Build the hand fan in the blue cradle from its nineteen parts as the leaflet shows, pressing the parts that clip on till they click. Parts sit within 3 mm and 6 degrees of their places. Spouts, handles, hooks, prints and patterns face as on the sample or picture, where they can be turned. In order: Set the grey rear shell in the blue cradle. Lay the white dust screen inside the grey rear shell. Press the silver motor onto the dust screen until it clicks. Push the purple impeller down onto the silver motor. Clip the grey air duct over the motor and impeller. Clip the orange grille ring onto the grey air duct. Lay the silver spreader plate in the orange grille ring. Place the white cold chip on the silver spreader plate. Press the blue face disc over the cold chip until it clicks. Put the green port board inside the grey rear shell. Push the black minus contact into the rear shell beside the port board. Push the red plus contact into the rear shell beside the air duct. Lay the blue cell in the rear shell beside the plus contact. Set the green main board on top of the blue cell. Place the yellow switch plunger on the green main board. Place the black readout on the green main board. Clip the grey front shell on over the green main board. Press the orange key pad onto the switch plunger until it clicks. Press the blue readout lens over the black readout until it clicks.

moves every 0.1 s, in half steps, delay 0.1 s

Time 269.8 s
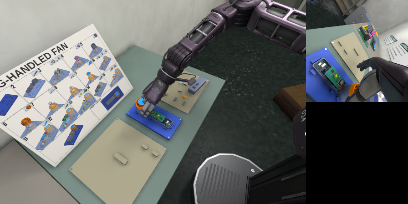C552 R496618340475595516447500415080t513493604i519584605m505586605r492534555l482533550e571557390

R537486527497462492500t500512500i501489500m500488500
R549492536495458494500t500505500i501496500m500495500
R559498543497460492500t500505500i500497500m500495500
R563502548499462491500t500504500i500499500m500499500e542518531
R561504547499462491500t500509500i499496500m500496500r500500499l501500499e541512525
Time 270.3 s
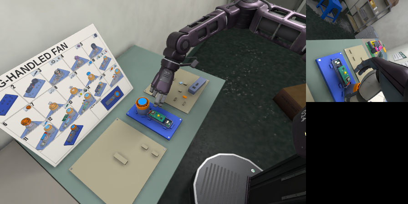C552 R507616348477597505476500403052t513507605i520571605m505572605r492534555l482533550e581563397

R557504545500462493500t500502500i500498500m500498500r500499500l501500500
R556506543501460492500t500509499i500495499m500494499r500500499l500500499
R554506543503460490500t500497500i500501500m500499500r500500501l500500501
R554506543502460489500
R555504541502460489500e513490508
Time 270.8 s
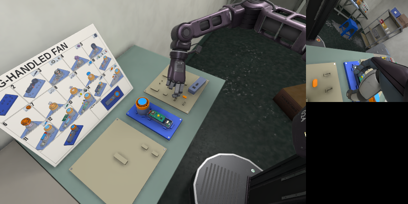C552 R521617360483599499509500400043t513513604i520568605m505568605r492534555l482533550e587566401

R556506543503460490500e510478507
R556504543504460492500
R556506543504462492500
R556506543504464492500e503436498
R561506547504464492500e499412491
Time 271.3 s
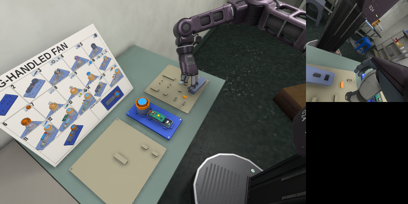C552 R536619371492600496541500409048t513509605i520569605m505569605r492534556l482533550e590559402

R563508548507462492500e497414485
R554510540507460492500e485434479
R541512529507462492500e474448474
R523510515505468494500e471468477
R510510507504478495500e475488483
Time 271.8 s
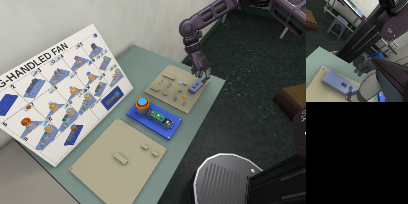C552 R548621381498600499567500426048t513509605i520569605m505569605r492534556l482533550e586543397

Re485494489
R502502499502496499500
hold
hold
hold
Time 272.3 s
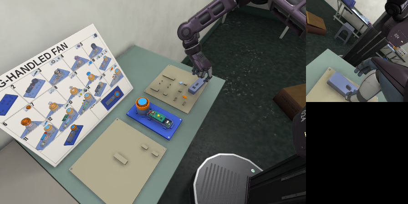C552 R549623381500600500573500432048t513509605i520569605m505569605r492534556l482533550e584542396

R499518496e499520506
R499538496500498500500e498542511
R500552497e499552513
R502550499e500546510
R503538498e496532505
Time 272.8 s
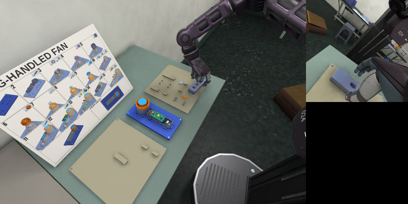C552 R549631381500600499574499432048t513509605i520569605m505569605r492534556l482533550e584551398

R500524497e497520502
R500510497
hold
hold
hold
hold
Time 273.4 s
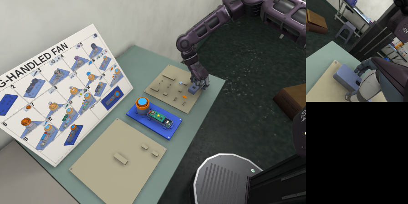C552 R549634381500600500574500432048t513509605i520569605m505569605r492534556l482533550e583553398

Rt500505500i500495500m500495500
hold
Rt500505500i500495500m500495500
Rt500504500i500495500m500495500
Rt500504500i500495500m500495500
Rt500504500i500494500m500495500
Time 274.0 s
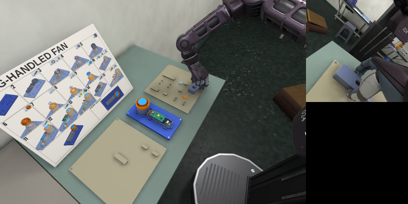C552 R549634381500600500574500432034t513515605i520562606m505562606r492534556l482533550e583553398

Rt500499500i500494500m500499500
Rt500505499i500498499m500498499
Rt501513497i500496498m500495498r500500498l500500498
Rt502521495i499494498m500492497
Ri499492498r500500497l501500498
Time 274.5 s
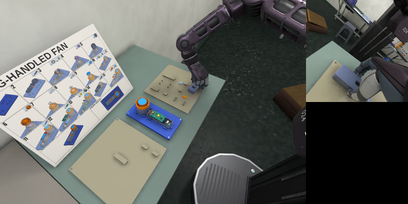C552 R549634381500600500574500432031t513517604i520560605m505560605r492534554l482533549e583553398

Ri499491498m500491497l501501498
Rr500500498
Rt501518496r500500498l500500498
Rr500500498l500500498
hold
R500494497r500500498l500500498
R500488497
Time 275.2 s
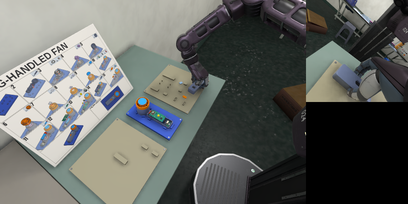C552 R549634381500600500574500432030t513517604i520560605m505560605r492534550l482534545e583553398

R499482496500508500500r500500498l500501498
R497480492500520500500
R488478484500530500500
R477476472500538500500r499501499l500501499e512500506
R462476458500540500500e505508504
